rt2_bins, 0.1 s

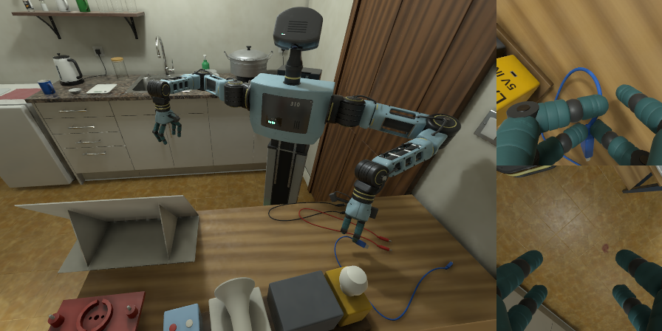R 236 -500 172, 0 -1 -100, 98 -22 0, 64, tips 19 -40 131, 19 40 131, -19 40 131, -19 -39 131. L 431 312 88, 40 -2 -92, -90 21 -39, 11, tips 19 40 131, 19 13 111, -19 1 124, -19 17 131. Base. Camera 942 157 697, -74 -28 -61, -36 93 2

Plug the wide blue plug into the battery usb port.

0 128 128 128 128 128 128 109 128 128 128 128 128 128 128 128 128 128 128 128 131 116 128 125 119 116 232 128 128 128 128 128 128 128 128 128 128 128 128 128 128 128
